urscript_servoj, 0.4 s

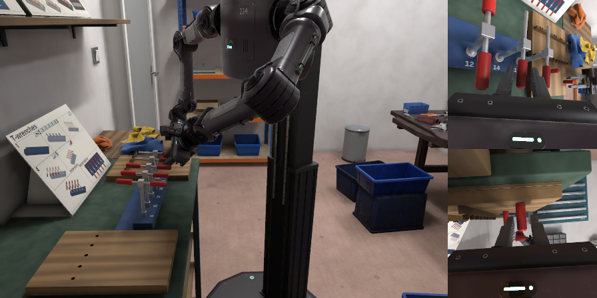R joints -6 77 -87 72 47 58 -129, 176 -397 58, 37 81 -46, -91 42 0, 27. L joints 58 31 -112 110 -3 -27 109, 341 -114 137, 26 -71 -65, -45 -69 57, 27. Torso joints 915. Base. Camera 742 917 568, -49 -80 -34, -85 52 -1
servoj([-0.1113, 1.3463, -1.5157, 1.2574, 0.8252, 1.0095, -2.2539]) # right
rq_move(193) # right
servoj([1.0057, 0.5374, -1.9555, 1.9129, -0.0450, -0.4650, 1.9039]) # left
rq_move(191) # left
set_torso([0.915])
set_base([0.000, 0.000, 0.0000])

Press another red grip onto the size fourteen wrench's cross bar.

servoj([-0.1121, 1.3451, -1.5139, 1.2547, 0.8268, 1.0115, -2.2513]) # right
rq_move(255) # right
servoj([1.0043, 0.5385, -1.9571, 1.9123, -0.0408, -0.4636, 1.9001]) # left
rq_move(254) # left
